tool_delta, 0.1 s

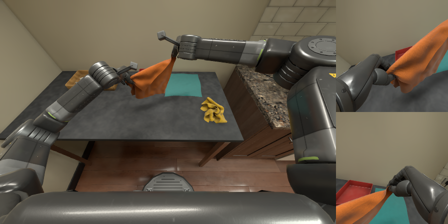R 31 285 592, -29 83 49, 26 -42 87, 0, tips 12 45 124, 21 48 125, 3 51 126, -13 47 122, -28 49 109. L -193 385 493, 21 93 30, 27 24 -93, 0, tips 14 -45 123, 22 -51 126, 4 -46 125, -13 -47 122, -28 -49 109. Base. Head 0 53. Camera 593, 0 80 60, 100 0 0

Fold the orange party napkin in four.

R501501506502500485501t508533482i497481490m502488494r500501500l501500501 L493496487503495502500t505469483i497524489m501509495r500500500l500500500 B500500500
